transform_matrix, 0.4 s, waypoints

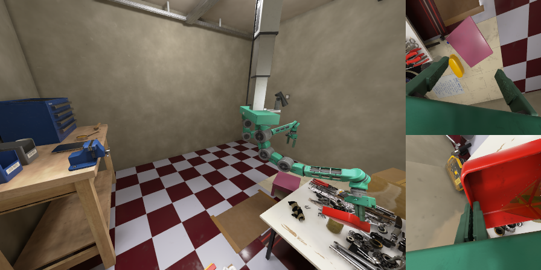R 364 -787 237, -18 -54 -83, -26 83 -48, 4. L 519 169 301, 0 0 -100, 0 100 0, 104. Base. Camera -483 -1364 928, -3 95 -32, 100 3 0
right matrix: -0.949 -0.261 -0.179 0.364 -0.129 0.835 -0.535 -0.787 0.289 -0.484 -0.826 0.237; gripper: 0.004
left matrix: -1.000 0.000 0.000 0.519 0.000 1.000 0.000 0.169 0.000 0.000 -1.000 0.301; gripper: 0.104
base: 0.000 0.000 0.000

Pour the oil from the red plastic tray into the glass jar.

right matrix: -0.920 -0.304 -0.248 0.374 -0.090 0.778 -0.621 -0.774 0.382 -0.549 -0.743 0.249; gripper: 0.000
left matrix: -1.000 0.000 0.000 0.518 0.000 1.000 0.000 0.169 0.000 0.000 -1.000 0.301
